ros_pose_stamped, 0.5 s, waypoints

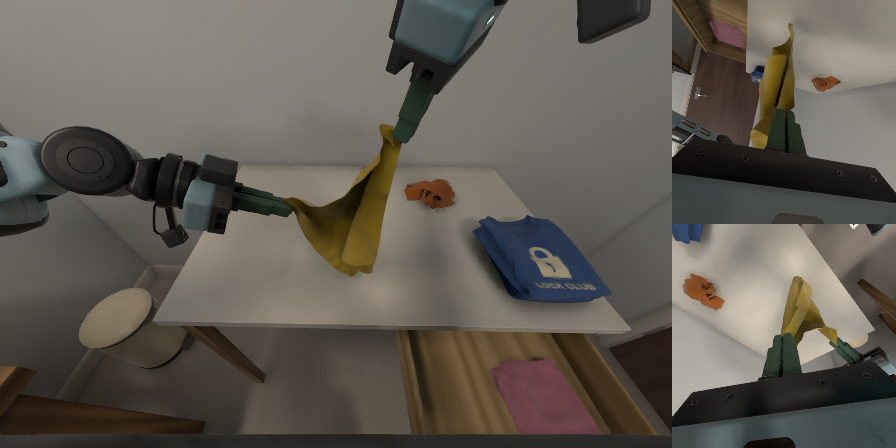R 465 -82 1183, 27 10 -96, -80 58 -16, 2. L 465 84 1059, 19 -86 -47, 98 22 0, 2. Base. Head 0 46. Camera 201 0 1292, 70 0 -72, 0 -100 0
right_pose: {position: {x: 0.4646, y: -0.0819, z: 1.1828}, orientation: {x: -0.457, y: 0.877, z: -0.017, w: 0.145}}
right_gripper: {position: 0.0016}
left_pose: {position: {x: 0.4646, y: 0.0844, z: 1.0591}, orientation: {x: 0.537, y: 0.668, z: -0.323, w: 0.402}}
left_gripper: {position: 0.0017}
base: {forward: 0.0000, left: 0.0000, turn_left: 0.000}
head: {pan: 0.000, tilt: 0.801}

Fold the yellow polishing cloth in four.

right_pose: {position: {x: 0.4584, y: -0.0830, z: 1.1628}, orientation: {x: -0.561, y: 0.817, z: -0.005, w: 0.132}}
right_gripper: {position: 0.0041}
left_pose: {position: {x: 0.4586, y: 0.1074, z: 1.0890}, orientation: {x: 0.614, y: 0.689, z: -0.249, w: 0.294}}
left_gripper: {position: 0.0000}
base: {forward: 0.0000, left: -0.0001, turn_left: 0.000}
head: {pan: -0.001, tilt: 0.801}
